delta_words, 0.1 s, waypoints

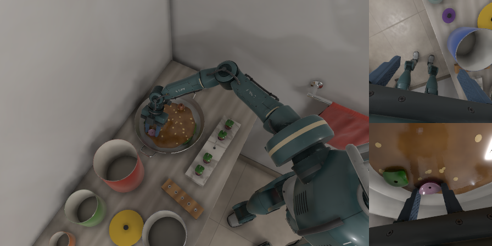R -143 1061 502, -19 91 -36, 90 2 -44, 41. L 27 780 -73, 0 100 0, -42 0 91, 110. Base. Camera 1083, 0 89 46, 100 -1 0

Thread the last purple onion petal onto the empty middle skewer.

R up 4 tipaway 0 close 1 L down 1 B500500500
